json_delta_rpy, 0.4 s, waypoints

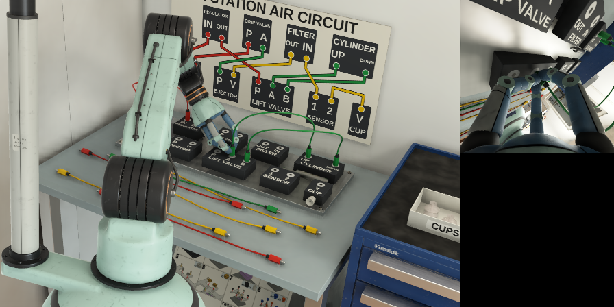R 522 -14 62, -21 -65 -73, -20 -70 68, 0, tips 0 -2 142, 11 4 145, -10 4 145. Base. Camera -994 -445 934, 84 24 -49, 30 -95 6

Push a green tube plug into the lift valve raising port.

{"arm": {"position": {"x": 0.1, "y": 0.2, "z": -11.4}, "rotation": {"roll": 0.4, "pitch": 0.4, "yaw": 0.4}, "grip": 0.12, "thumb": {"thumb_x": 0.0, "thumb_y": 13.9, "thumb_z": -9.8}, "index": {"index_x": -27.0, "index_y": -13.6, "index_z": -21.0}, "middle": {"middle_x": 27.1, "middle_y": -12.5, "middle_z": -20.8}}, "base": {"forward": 0.5, "left": 0.2, "turn_left": 0.0}}
